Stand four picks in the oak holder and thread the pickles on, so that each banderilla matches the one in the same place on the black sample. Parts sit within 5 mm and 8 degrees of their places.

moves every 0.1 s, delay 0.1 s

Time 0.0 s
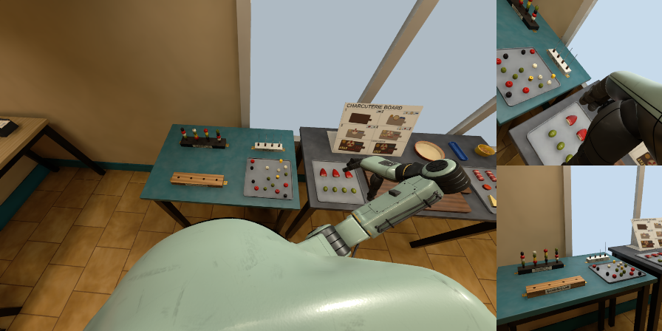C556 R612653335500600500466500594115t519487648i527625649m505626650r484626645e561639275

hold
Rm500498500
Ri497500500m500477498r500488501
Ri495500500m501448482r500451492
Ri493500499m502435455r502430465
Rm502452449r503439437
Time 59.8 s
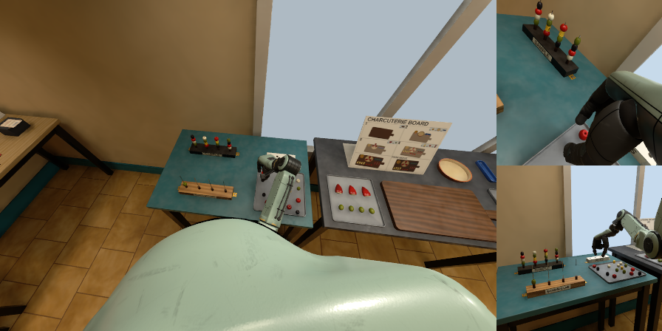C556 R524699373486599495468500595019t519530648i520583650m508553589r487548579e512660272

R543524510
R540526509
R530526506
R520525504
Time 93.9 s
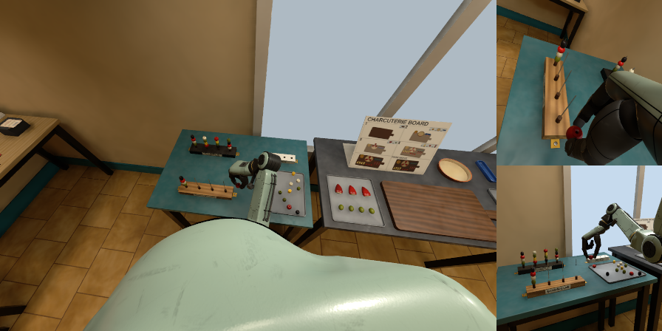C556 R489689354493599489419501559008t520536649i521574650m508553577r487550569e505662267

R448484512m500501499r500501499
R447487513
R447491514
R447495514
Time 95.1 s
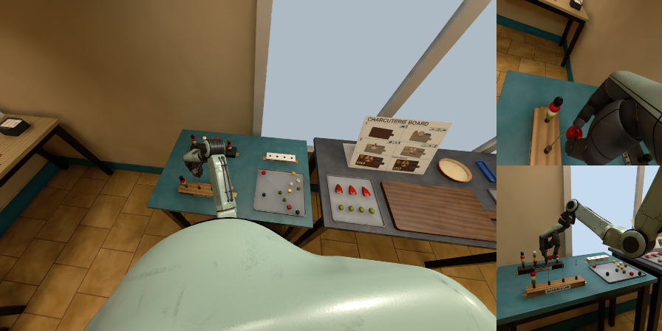C556 R439685367492599489420500559009t520536649i521574650m508554576r487551567e491658281

hold
R494502498
R489504496
R491504496
R495504498500501500500
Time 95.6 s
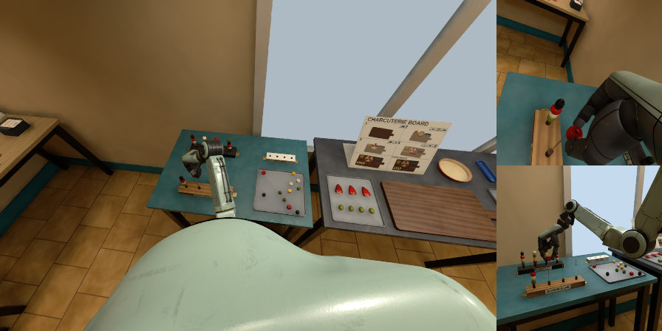C556 R437686366492599489419500559009t520536649i521574650m508554576r487551567e490658280

R498506500
R499509500
R500515500
R500522500
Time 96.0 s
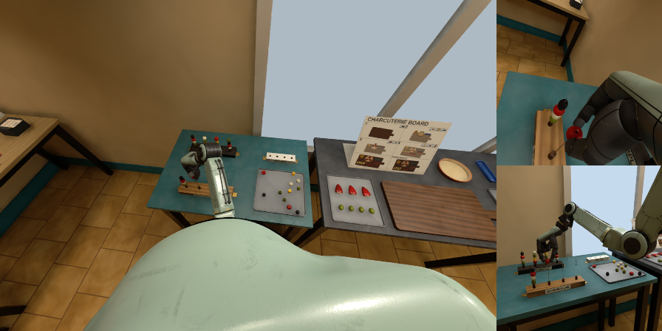C556 R435689366492599489420500560009t520536649i521574650m508554576r487551567e490658279

R500532499
R500538499
R500536500
R500530500
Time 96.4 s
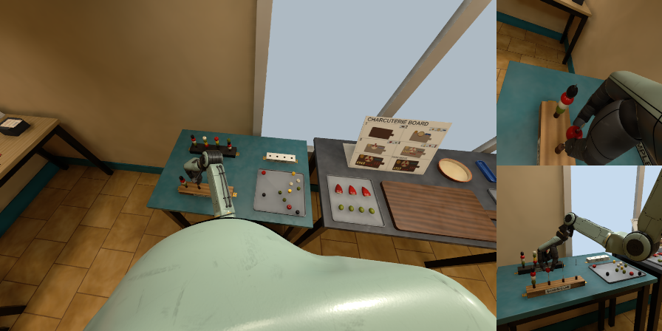C556 R435703365492599488420501560009t520536649i521574650m508554576r487551567e491659276

R500521500
R500512500
R500505500
hold
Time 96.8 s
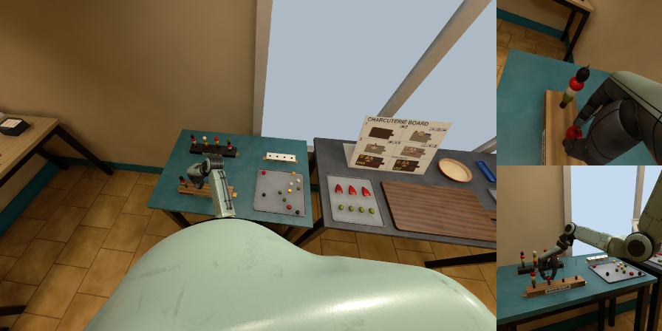C556 R435713366492599489420500560009t520536649i521574650m508554576r487551567e491660275

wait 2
Rt501507498i501494498
R500501500t500501500i500499500
Rt500499500i500501500
Rt500499500
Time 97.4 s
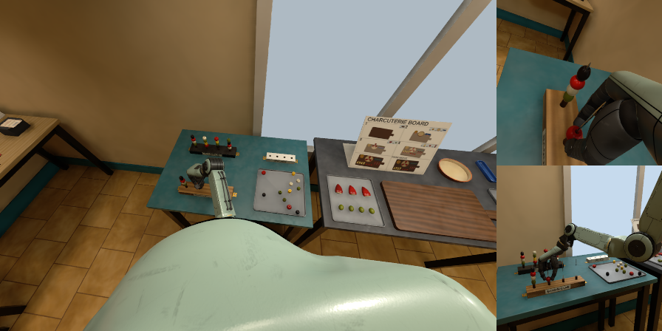C556 R435713366492599489420500560011t520535649i521575651m508554576r487551567e491660275

Rt500499500i500501500
R500499500t500499500
R500494500t500495500i499505500m500500501r500500501
R501486500i499506499m500501504r500498506
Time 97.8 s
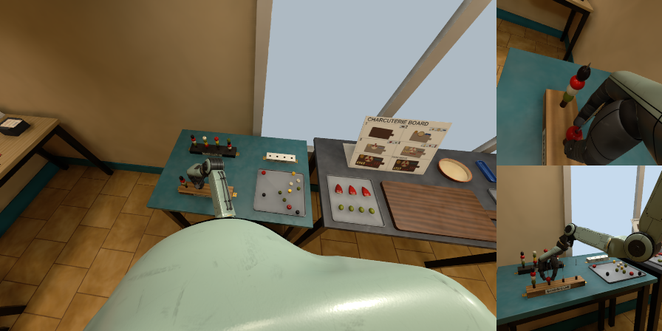C556 R435713366492599489420500560013t519533649i521576651m508554576r487551567e491660275

R501472500t500497500m500498508
R502461501t500501500i499502500m500496507r500499506
R512456505t500501500m500499507r500499507
R523456509i500499500m500500506r500499506
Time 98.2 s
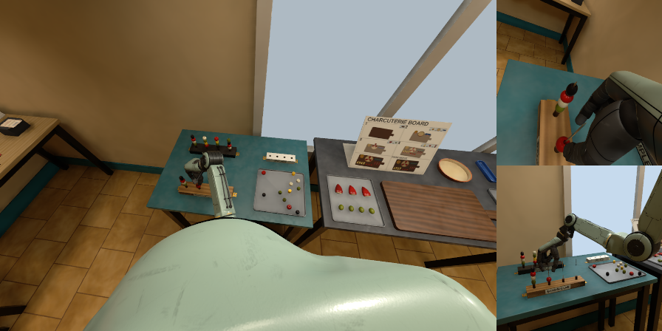C556 R436699366492599489420500560018t519530649i520583650m508551584r487549574e491659276

R536464511m500502504
R546475511m500500503r500500502
R551486508
R554494505
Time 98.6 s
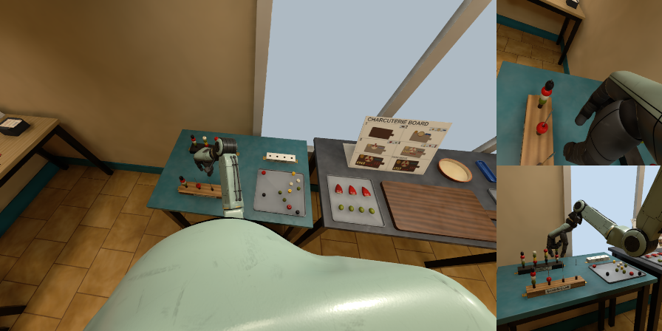C556 R453685370491599490420499560018t520530649i520582650m508552589r487548579e494658281

R555501500
R555505498
R555509496
R555511495
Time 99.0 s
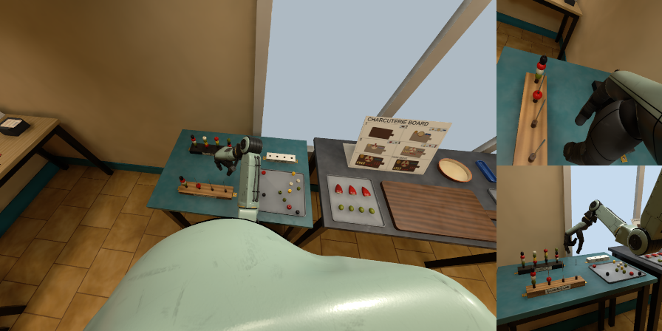C556 R478686370491599489420499560017t520530649i520582650m508552589r487549580e502658281

R554512495
R554512495
R553513495
R553512496
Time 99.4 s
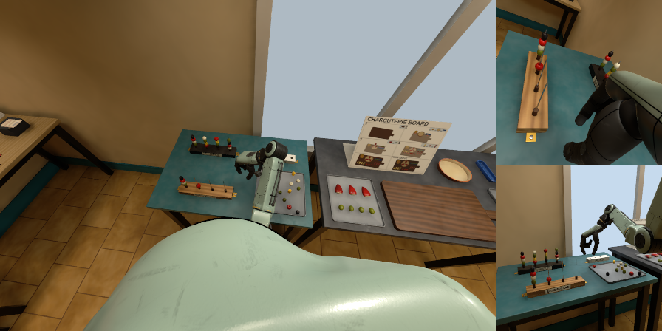C556 R502691368491599489420499560017t520530649i520582650m508552589r487549580e509658280

R553512496
R553512495
R553513495
R553515495
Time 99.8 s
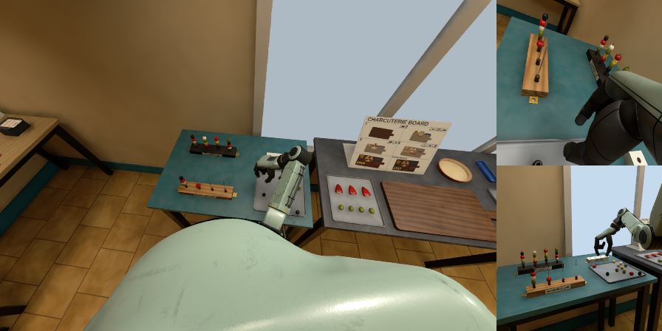C556 R525697366491599489420499560017t520530649i520582650m508552589r487549580e518656282

R552516496
R551518496
R549522496
R545525496
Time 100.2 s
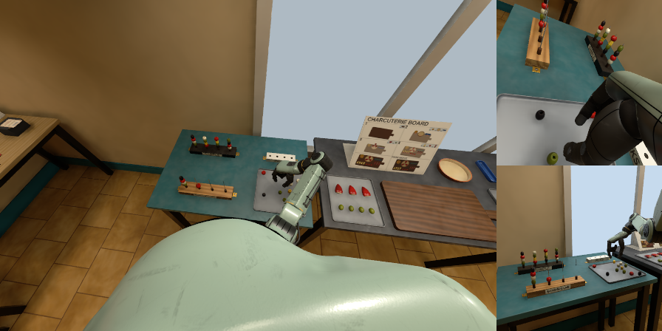C556 R549705363491599489420499560017t520530649i520582650m508552589r487549580e529651286

R535526496
R524525498
R513520499
R505513500
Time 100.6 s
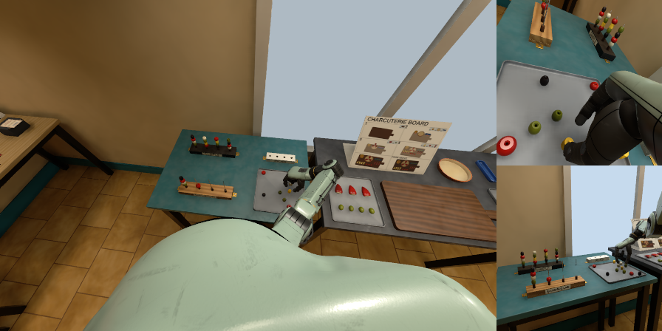C556 R562716362491599489420499560017t519530649i520582650m508552589r487549580e539645291

R501506500
hold
hold
R499507501t500504500i500497500
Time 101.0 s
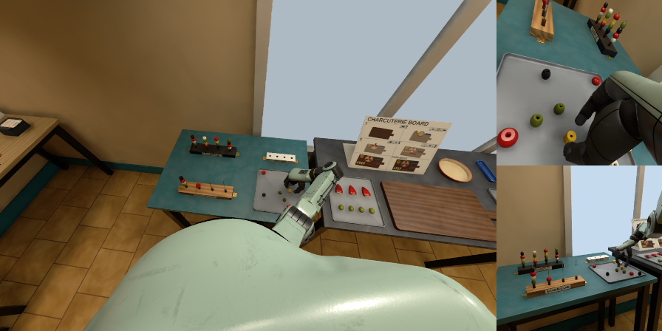C556 R563719362492599489420500560017t520530649i520582650m508552589r487549580e540644291

R498514502t500504499
R498514501t501508499i501493499m500500498r500500498
R499510500t500502500i500498500m500501500r500499500
R500505500t500502499i500497499r500500499
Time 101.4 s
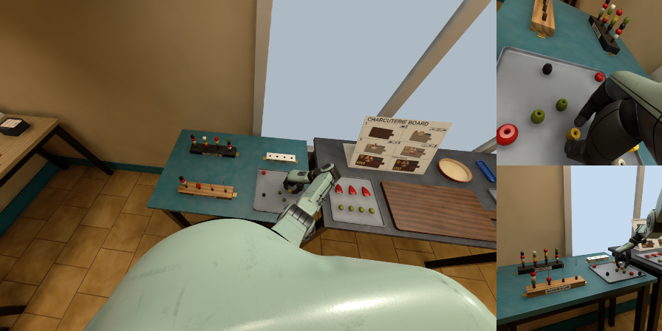C556 R563724362492599489420500560009t520536648i521577650m508552588r487549579e541643292

Rt499498501i499501501r500500501
Ri500501500
hold
Rt500502500i500498500
Rt500505499i500496500
R500501500t500507499
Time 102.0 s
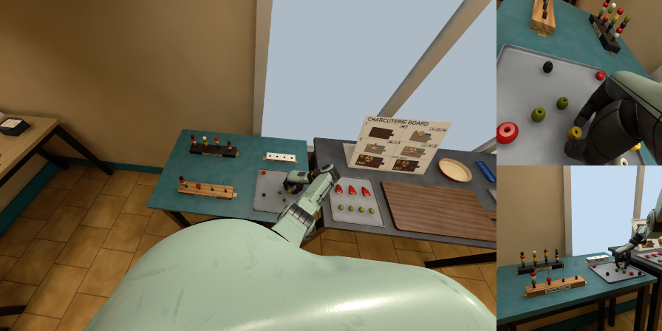C556 R563725363492599489420500560011t519535649i521577650m508553589r487548580e541642293

Ri501495500
Ri500496500
Rt500499500i500499500
Rt501504499i501496498m500499499r500500499
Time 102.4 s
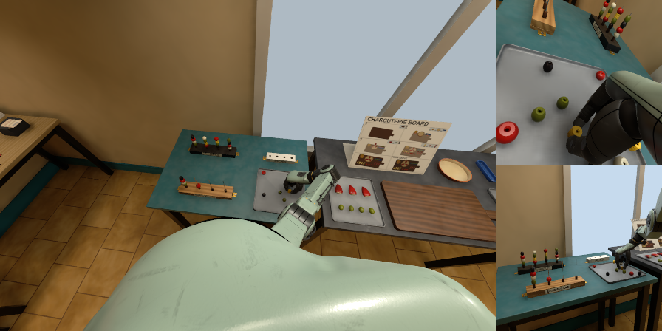C556 R563725363492599489420500560004t519540648i521573650m508553589r487548580e541642293

Rt501509497i501492497m500500496r500500496
R500499500t501512496i502489496
R499494500m500500496r500500496
R498487500m500500496r500500497
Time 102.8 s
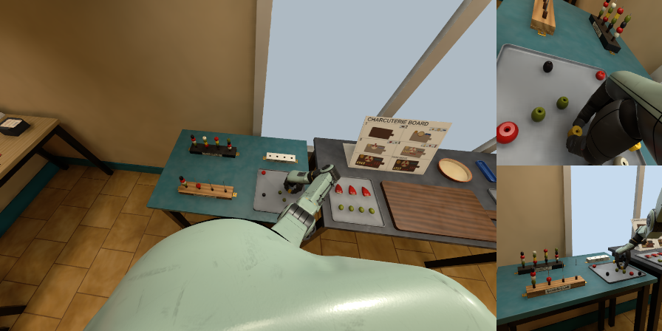C556 R563725363492599489420500560002t520542648i521572649m508553586r487548576e541642293

R492478500m500500496r500500497
R483471499500499500500m500500496r500500497
R472470500m500500496r500501497
R462473501
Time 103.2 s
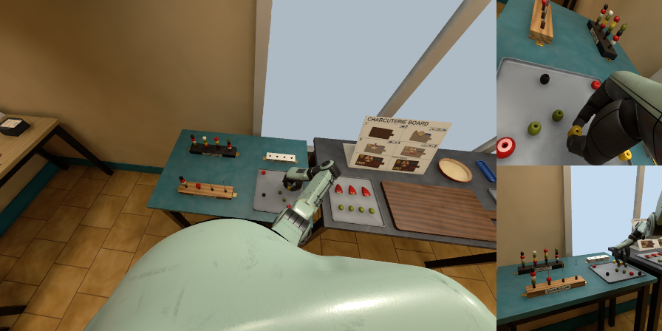C556 R559715363492599489420500560001t520542648i522571649m508553581r487549573e537647289

R455476501m500500497r500501497
R452479501m500501497r500501497
R450482502
R449484502
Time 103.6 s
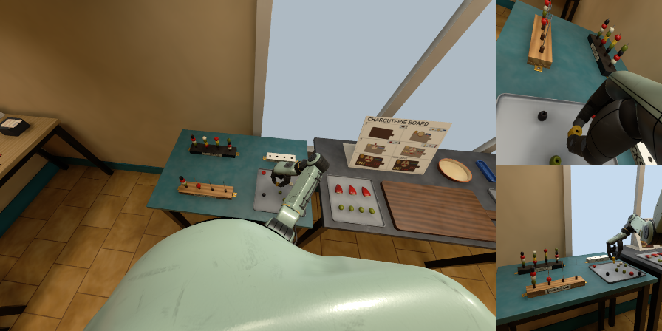C556 R541704363493599489420501559002t520542648i522571649m508553577r487550569e525654284

R449485502r500502499
R449486502
R449487502
R449487502
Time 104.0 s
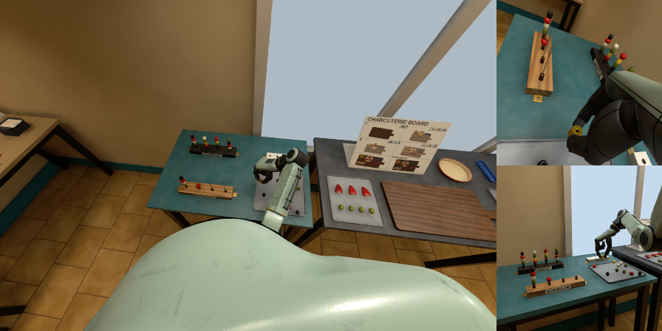C556 R518697364493599489420501559002t520542648i522571649m508554576r487552567e515657280

R449487501
R449487501
R450488501
R450488502500501501500
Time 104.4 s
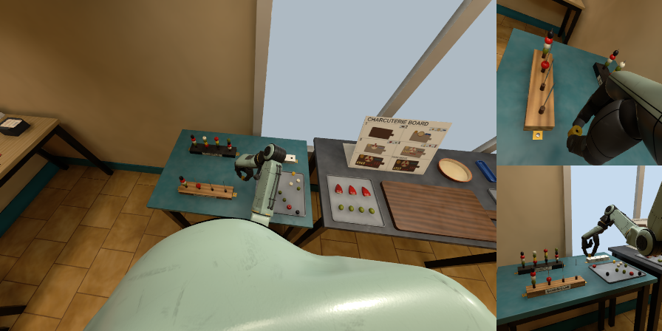C556 R495691365493599489419501559002t520542648i522571649m508554576r487552567e507659277

R449489502
R449489501
R449489501
R449489501
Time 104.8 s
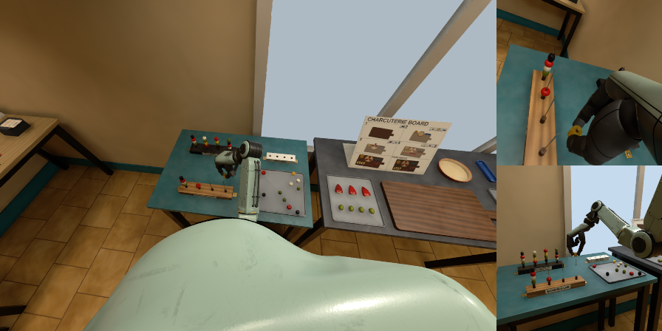C556 R472686365493599489420501560002t520542648i522571649m508554576r487552567e501659277

R449492502
R450495502
R457500502
R465505501
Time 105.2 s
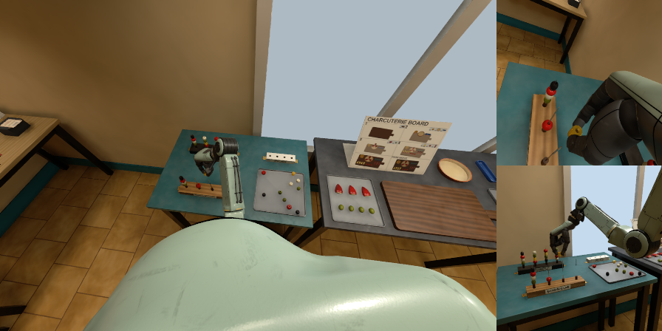C556 R450683366493599488420501560002t520542648i522571649m508554576r487552567e494658280

R476507500
R487506500
R495503500
R499501501
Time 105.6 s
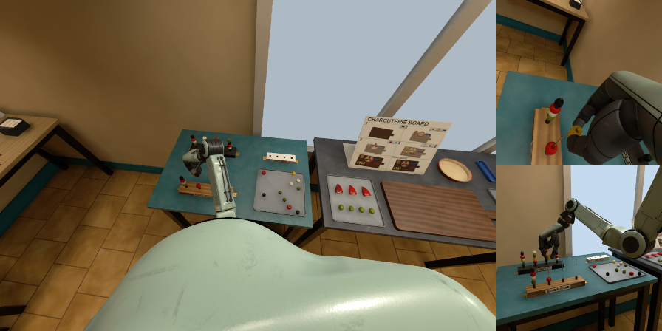C556 R438685366492599488420501560002t520542648i522571649m508554576r487552567e490658280

hold
hold
R498502498
R496504496
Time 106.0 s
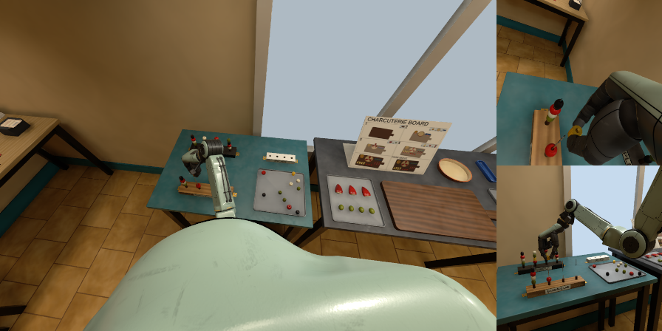C556 R438685367492599489420500560002t520542648i522571649m508554576r487552567e490658280

R497504496
R498504498
R499507500
R500510500
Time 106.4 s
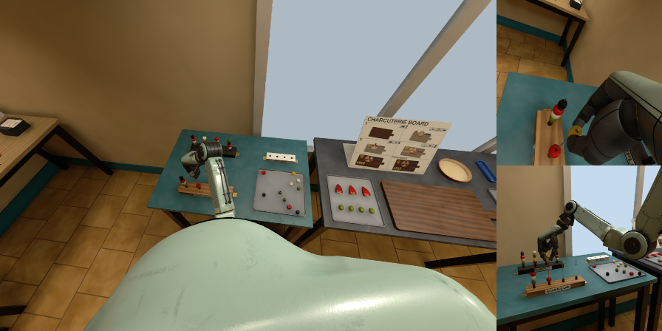C556 R436687365492599489420500560002t520542648i522571649m508554576r487552567e490658279

R500513499
R500517500
R500525500
R500530500
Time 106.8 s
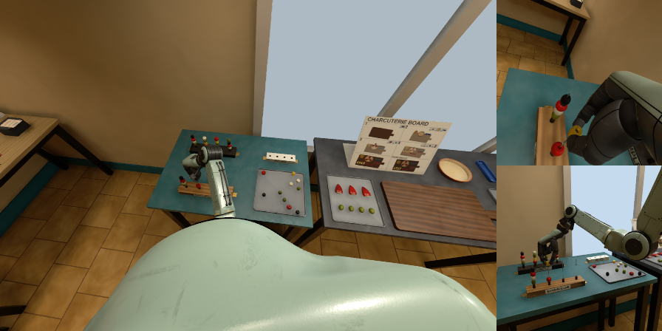C556 R436693365492599489420500560002t520542648i522571649m508554576r487552567e490659278

R500528500
R500523500
R500516499
R501509499
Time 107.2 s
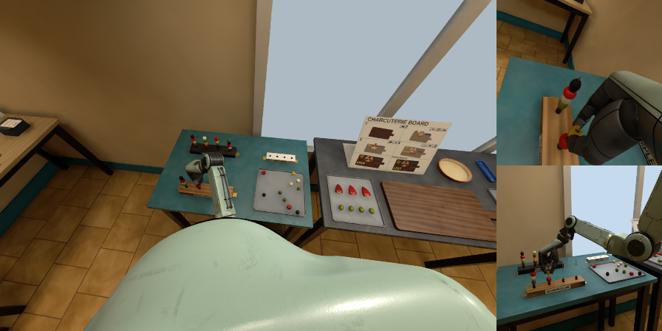C556 R436705365492599488420500560002t520542648i522571649m508554576r487552567e491660276

R500504500
hold
R500500500
hold
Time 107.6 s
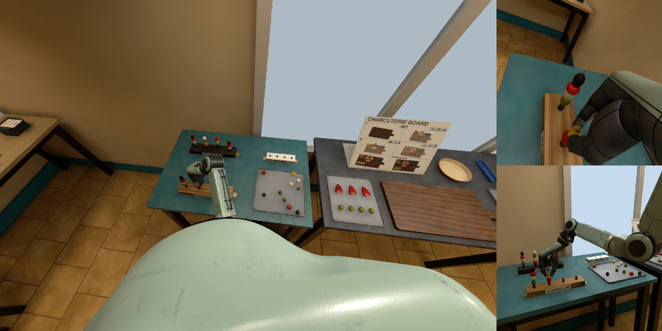C556 R436708365492599489420500560002t520542648i522571649m508554576r487552567e491660275

Rt501507498i501492498
Rt500502499i500497499
R500501500t500499500i500501500
hold
Ri500501500
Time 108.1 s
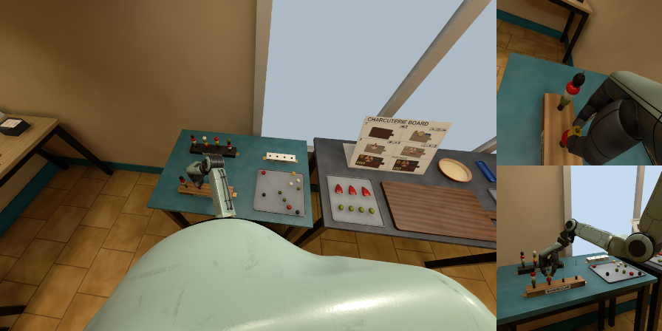C556 R436708365492599489420500560004t520541648i521572649m508554576r487552567e491660275

Rt500499500i500501500
R500499500t500497500i500503500
R500494500t500491500i499507500m500499503r500498503
R501487500m500498505r500497507
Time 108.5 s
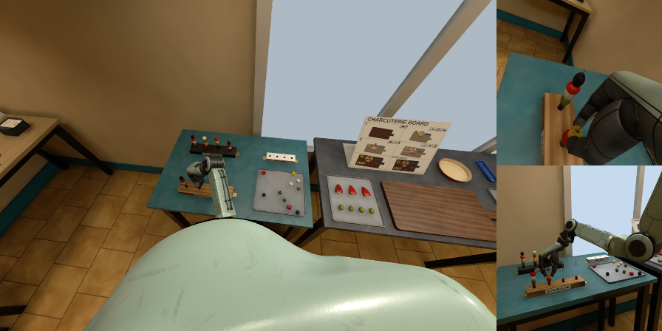C556 R436708365492599489420500560006t520539648i521574650m508554576r487552567e491660275

R503476502t500494501i499505500m500499509r500497508
R507467506r500498508
R518465512m499501505r500499506
R531469517499499500500m499500503
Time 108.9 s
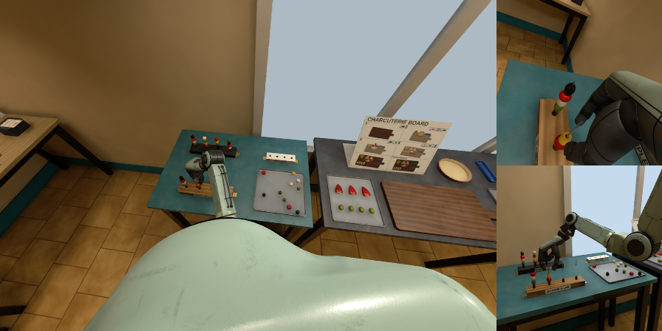C556 R438698366492599489420500560017t519531648i520581650m508552584r487549576e491659277

R541479516m500500503
R548488513500499500500
R551496506500498500500m500500502
R551501500m500500502
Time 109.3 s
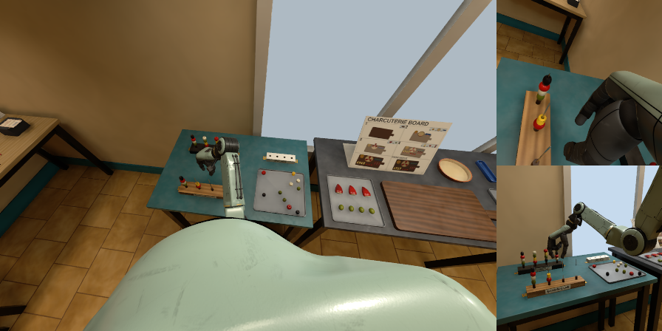C556 R455688373492599489419500559017t519531649i520582650m508553588r487548579e496657283

R552505497
R551508495499499499500
R551510493499498499500
R550511491
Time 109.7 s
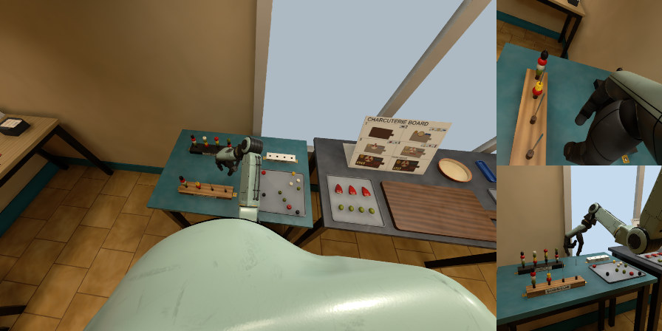C556 R478690372492599489418499558017t519531649i520582650m508552590r487548579e503657283

R550512491500499499500
R550512491500498499500
R550512491
R550512492499499499500
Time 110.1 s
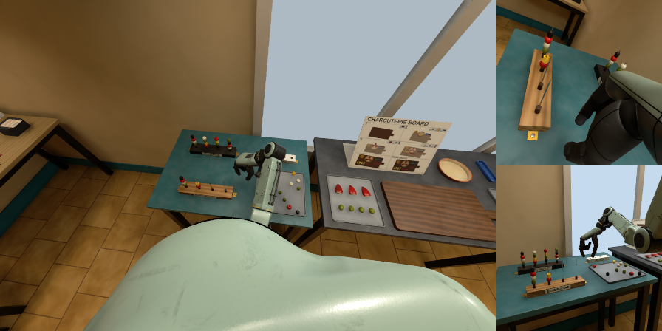C556 R500695368492599489417499556017t519531649i520582650m508552590r487548579e510658281

R549513493499499499500
R549514492
R549516492500499499500
R548518493500498499500
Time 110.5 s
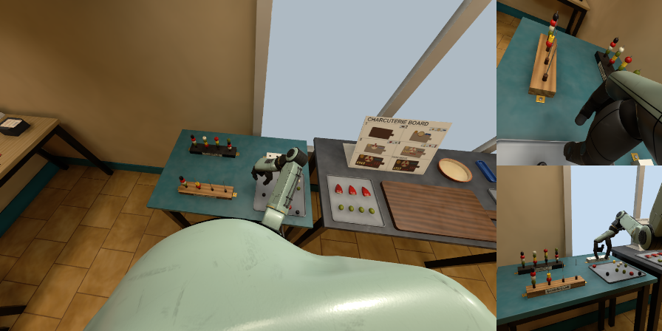C556 R523701364492599488416500555017t519531649i520582650m508552590r487548579e518656282

R546520494
R541523494
R532524495
R522523497
